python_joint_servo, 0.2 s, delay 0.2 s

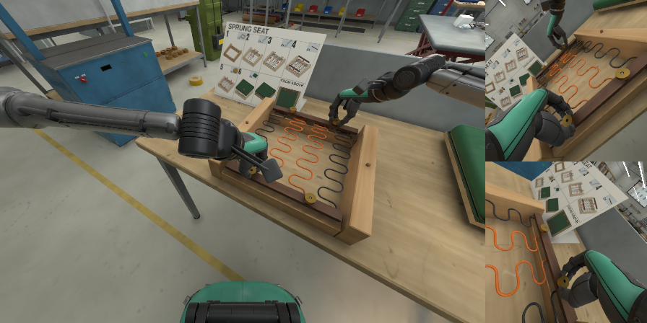R joints 100 65 -89 90 80 -51 15, 634 -320 83, 3 1 -100, 97 24 3, 17, tips 14 31 124, 24 63 125, 6 63 124, -10 41 58, -21 40 53. L joints 113 38 -101 129 59 -60 64, 422 -23 84, 2 -2 -100, -79 61 -3, 16, tips 16 -31 124, 24 -61 125, 6 -64 126, -10 -40 60, -21 -40 54. Torso joints 176. Base. Head 0 38. Camera 176 0 414, 64 0 -77, 0 -100 0
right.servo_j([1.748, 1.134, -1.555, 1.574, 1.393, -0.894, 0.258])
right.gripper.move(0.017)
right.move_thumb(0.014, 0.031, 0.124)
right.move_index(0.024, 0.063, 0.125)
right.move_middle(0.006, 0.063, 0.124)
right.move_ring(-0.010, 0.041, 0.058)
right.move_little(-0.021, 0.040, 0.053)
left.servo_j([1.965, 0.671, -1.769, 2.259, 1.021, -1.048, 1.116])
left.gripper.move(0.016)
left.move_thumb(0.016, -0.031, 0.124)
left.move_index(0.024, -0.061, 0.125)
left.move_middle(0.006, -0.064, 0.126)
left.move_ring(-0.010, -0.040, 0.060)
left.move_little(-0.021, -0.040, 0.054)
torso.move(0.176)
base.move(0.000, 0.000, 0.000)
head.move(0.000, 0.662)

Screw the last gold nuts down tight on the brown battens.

right.servo_j([1.769, 1.029, -1.589, 1.663, 0.938, -1.240, 1.176])
right.gripper.move(0.002)
right.move_thumb(0.017, 0.051, 0.118)
right.move_index(0.022, 0.054, 0.122)
right.move_middle(0.006, 0.056, 0.122)
right.move_ring(-0.011, 0.042, 0.056)
right.move_little(-0.022, 0.042, 0.051)
left.servo_j([1.936, 0.743, -1.763, 2.078, 1.642, -0.761, -0.020])
left.gripper.move(0.002)
left.move_thumb(0.016, -0.049, 0.118)
left.move_index(0.022, -0.052, 0.122)
left.move_middle(0.005, -0.053, 0.121)
left.move_ring(-0.010, -0.041, 0.057)
left.move_little(-0.021, -0.041, 0.052)
